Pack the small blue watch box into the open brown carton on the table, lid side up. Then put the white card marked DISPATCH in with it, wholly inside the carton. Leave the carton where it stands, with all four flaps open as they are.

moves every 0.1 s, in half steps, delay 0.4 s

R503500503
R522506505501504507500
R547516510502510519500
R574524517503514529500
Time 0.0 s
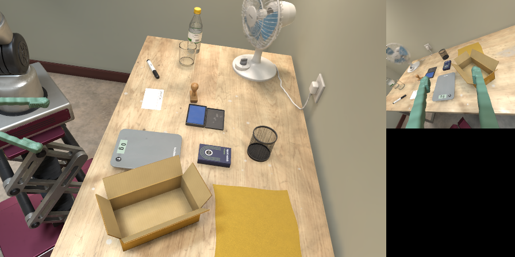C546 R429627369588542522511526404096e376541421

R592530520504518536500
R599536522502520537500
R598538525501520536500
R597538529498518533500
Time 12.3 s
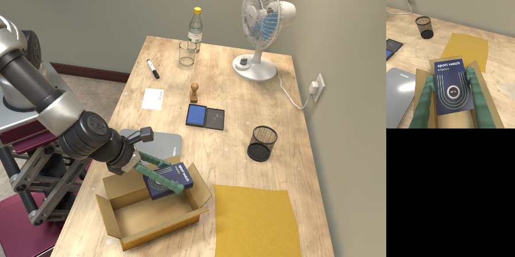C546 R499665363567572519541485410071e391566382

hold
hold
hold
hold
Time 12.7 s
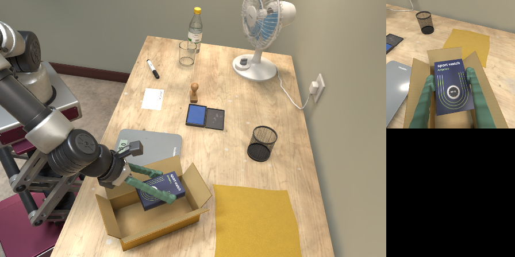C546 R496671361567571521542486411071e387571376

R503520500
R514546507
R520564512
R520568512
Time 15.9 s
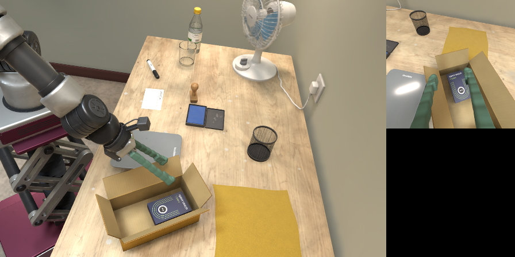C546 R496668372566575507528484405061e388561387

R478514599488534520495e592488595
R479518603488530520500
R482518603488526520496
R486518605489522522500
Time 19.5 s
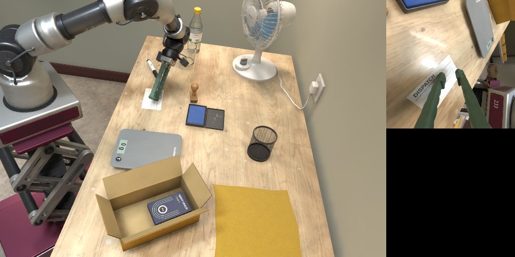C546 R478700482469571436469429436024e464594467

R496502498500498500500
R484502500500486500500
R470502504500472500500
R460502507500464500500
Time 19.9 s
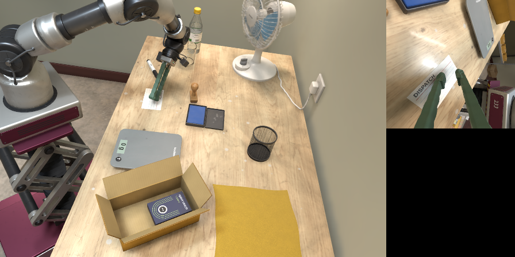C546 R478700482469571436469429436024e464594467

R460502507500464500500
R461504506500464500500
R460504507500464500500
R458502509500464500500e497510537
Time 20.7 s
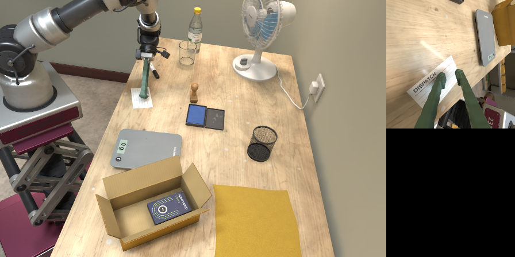C546 R468700484495571430494429429023e458586474

R460504507500464503500
R464504506500468503500
R469504507498474501500
R478504505500484500500e507524521
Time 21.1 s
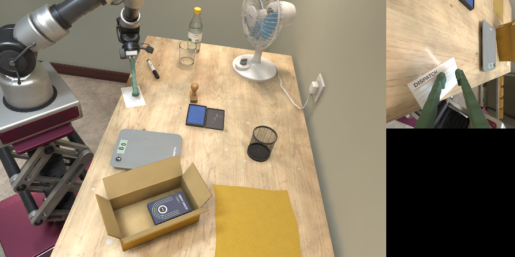C546 R460700486515571431513429431023e454583479

hold
hold
hold
R488486507489500496505
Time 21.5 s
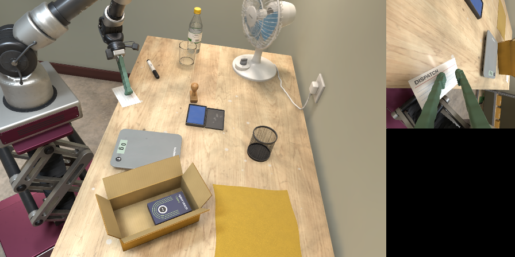C546 R453700488532570436530429437023e450581485

R478470518475500489510
R470470530470500486500
R464480538469500484505
R462486539468500483500
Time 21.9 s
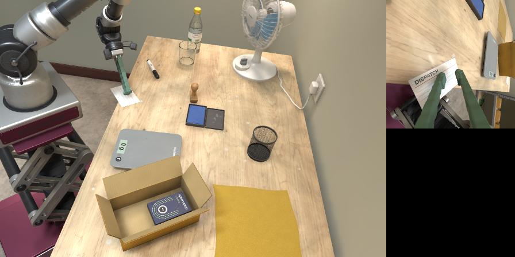C546 R452699488533570436531428437024e451581486

R459490544468498483505
R458492543469498484500e451572600
R461498537469498484500e437568599
R470514530469498484500e434580593
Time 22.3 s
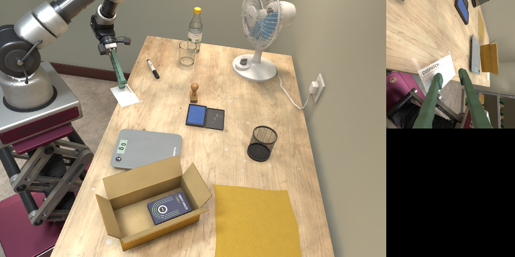C546 R446694495539550423522414455038e445587503

R480532519472500485503e440590581
R493544501476500486500e454592561
R504544483481498490500e468580542
R513530471491498495500e482548522
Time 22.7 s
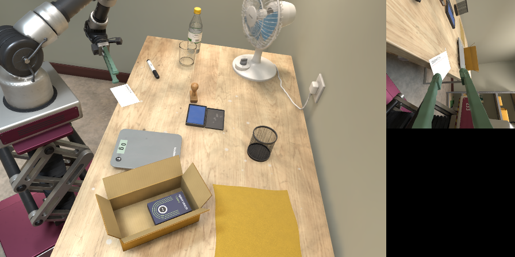C546 R438693505545525414511403478043e433600524

R516512463e488514510
R517502460500500500500
R514500467
R508500481
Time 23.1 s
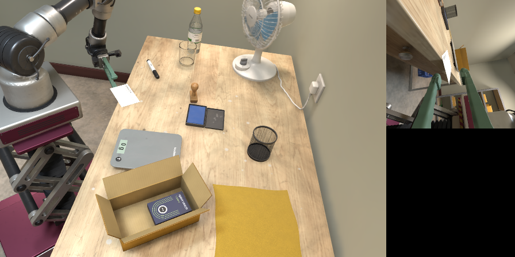C546 R438702504546505412502400495046e421616538

hold
hold
R499500498501500502460
R499500498500500500460
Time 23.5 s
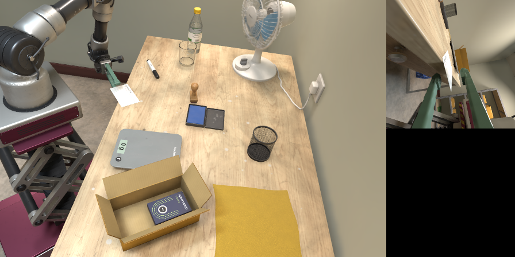C546 R442703497546504412502400496046e420616539

R497498497500500500460
R497498497500500500473
hold
hold
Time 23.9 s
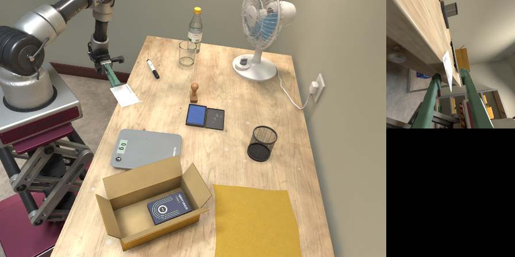C546 R442703497546505412502400495038e420616539

hold
hold
R512470498503494503500
R525440495502486506500
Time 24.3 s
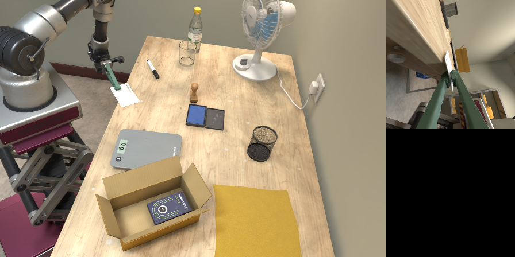C546 R442703497546505412502400496000e420616539

R538420487504484507500
R549416478502482509500e519414453
R559422467502482509500e525418443
R564432452504482507500e527428439
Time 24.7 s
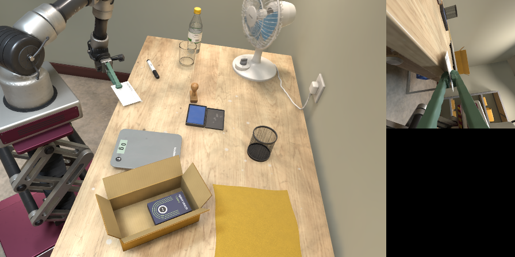C546 R444699497549506413504400495000e420613538

R568448438504484507500
R572460427502488506500
R571472426504490505500
R571476423504490505500e540472436
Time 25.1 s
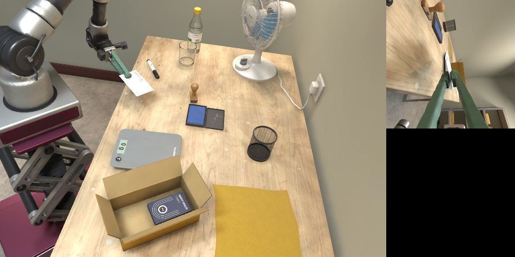C546 R456682491560512421512401493000e422592528

R570478421504490505500e540476436
R572478420504488505500e536476434
R571478423504488505500e531478433
R572476420504490505500e528480430
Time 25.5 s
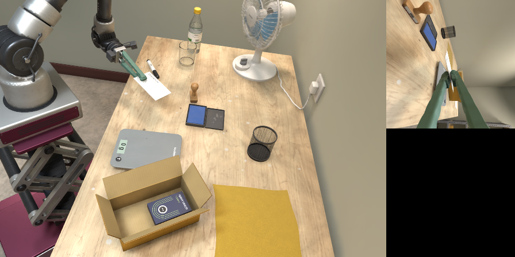C546 R470675478565517426517402492000e427578514

R572476420504490505500e524480431
R572476420504488505500e519482432
R570478419504488505500e516484432
R565476415504486505500e512484430
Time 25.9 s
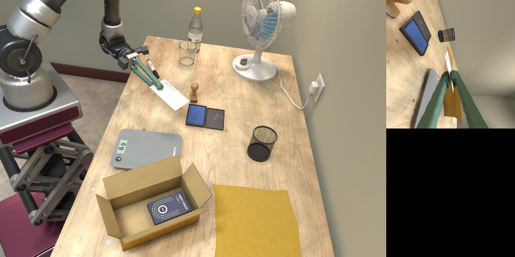C546 R488670459570522432522403491000e433569498

R558474410505484506500
R552474405505480509500
R539476400505476509500
R527476397505472512500
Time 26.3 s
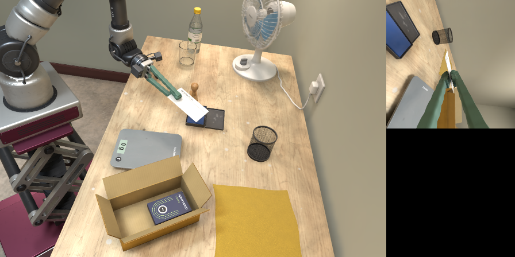C546 R503665442574527438526404490000e435563481

R513478396503470513500
R500478393504468515500
R487480399504468515500
R477482410503468513500
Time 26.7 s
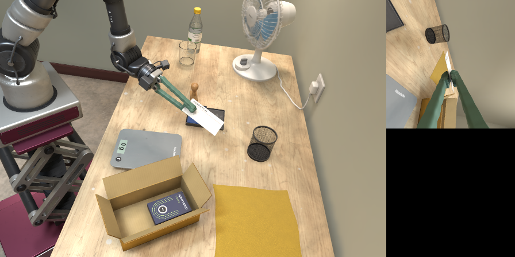C546 R513661422580534451535407492000e432556462

R472484416503468513500
R466488421503470513500
R463488427503472513500
R461488431503470513500
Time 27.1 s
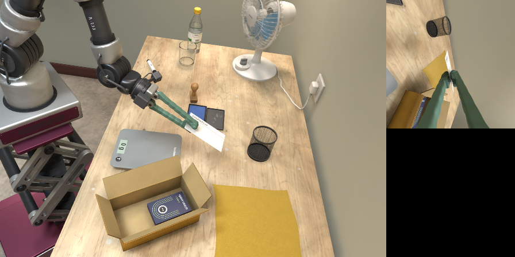C546 R513656401585544471545411498000e422549440

R461490431500470513500
R460490427500470513500e502516462
R455488418501466514500e518524462
R450492414504464517500e530532455
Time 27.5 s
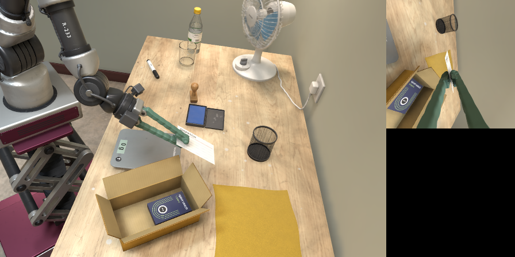C546 R506654384584553491553416507000e412548424

R450504414504466517500
R459516428501470514500
R478530458501482507500
R496532485500494503500
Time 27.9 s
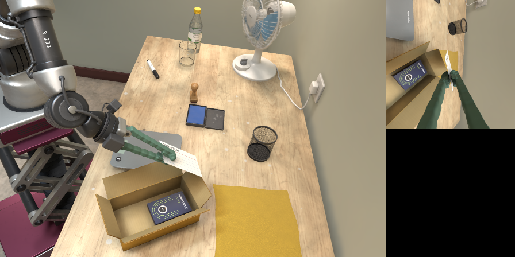C546 R497651368578561512559422519000e409551413

R502518499
R500504500
hold
hold
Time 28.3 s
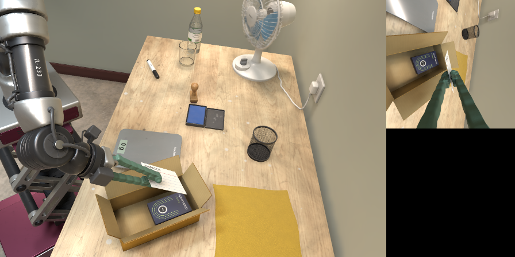C546 R490656355569568526561426528000e414560400

R503526503
R507552505
R512570505
R511572504
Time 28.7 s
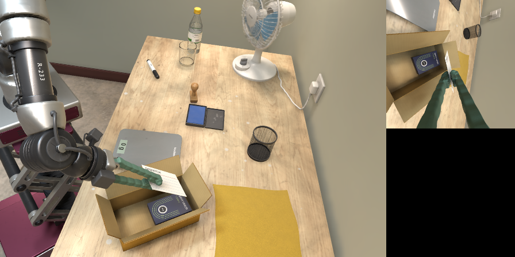C546 R490657355569568526562427529000e415561399

R507562505
R504550505500500500500
R503540500
R502534499500500500510e516516497
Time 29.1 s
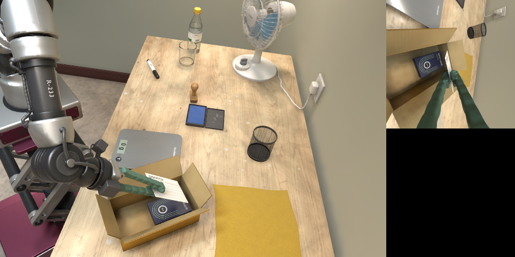C546 R492669357569568526562427529000e418565396

R503516500500500500507
R503500500
R503494500
hold
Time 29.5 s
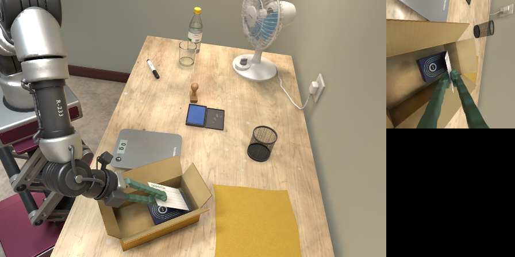C546 R493680358569568526562427529000e422571392

hold
hold
hold
hold
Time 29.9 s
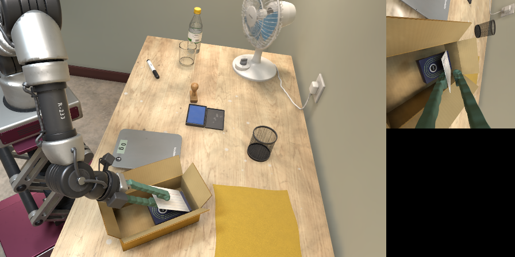C546 R494681358569568526561427529013e422572391

hold
R489512493498500504508
R481526490497500505517
R480532488496500508500
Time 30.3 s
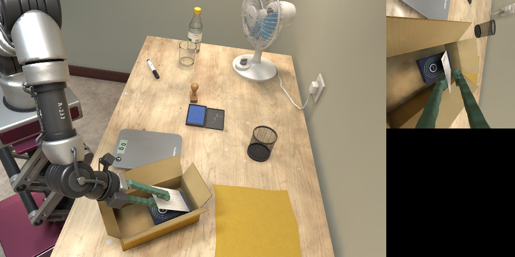C546 R494681358569568526562427529013e422572391

R480532488496500511509
R482532491493500514500
R480534491491500515504
R480532491493500516500
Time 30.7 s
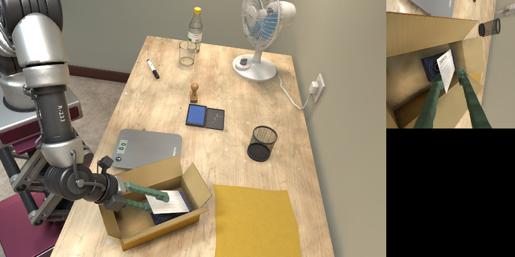C546 R492683357567570525563428530030e422573391

R478526489494500515500
R476514486
R473500486498500504500
R473474486
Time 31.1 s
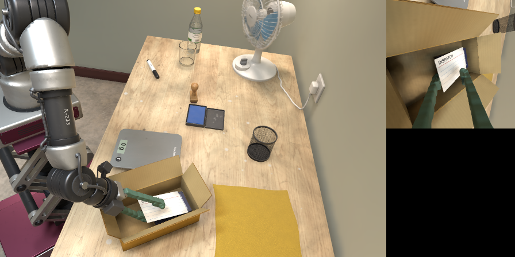C546 R488692355559578521570437533043e425575391

R478448489500500500506
R484424493
R486410493500500500518e484450547
R495400497e482448551
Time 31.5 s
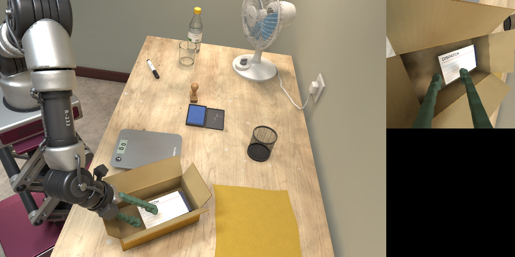C546 R483693353554582519574442535043e426576391

R502394499500500500524
R508398504
R509406505503500500519
R508428504
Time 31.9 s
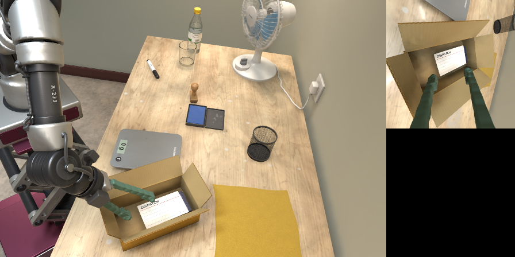C546 R480676351555582519574442535063e421567397

R506452501
R502478499
hold
hold
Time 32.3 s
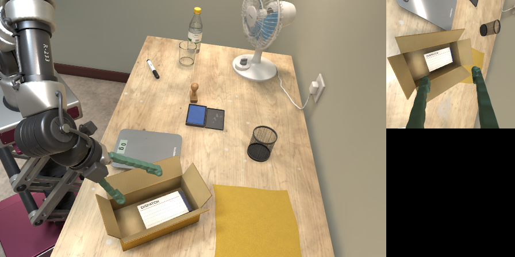C546 R482655352554582519574443534096e417558405

hold
R499500498
hold
hold
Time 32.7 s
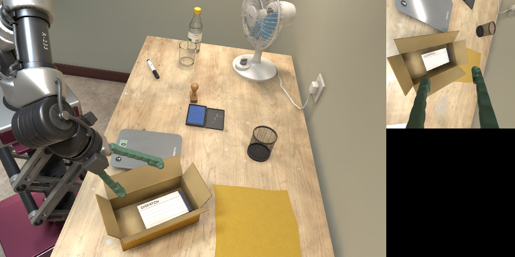C546 R482651353554582519574442534096e416557408

hold
hold
hold
hold
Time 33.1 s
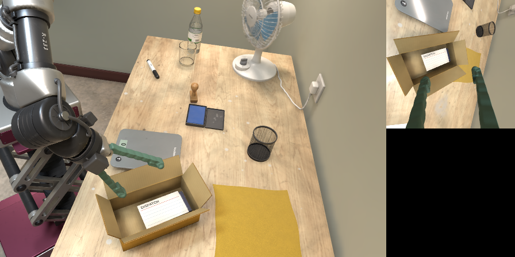C546 R482651353554582519574442534096e416557408

hold
hold
hold
hold
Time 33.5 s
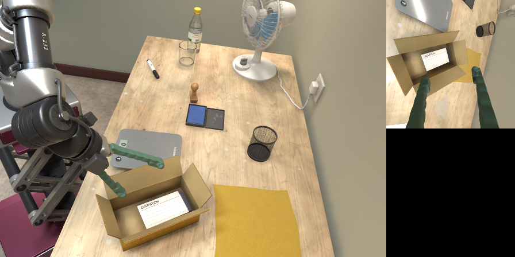C546 R482651353555582519574442534096e416557408

done
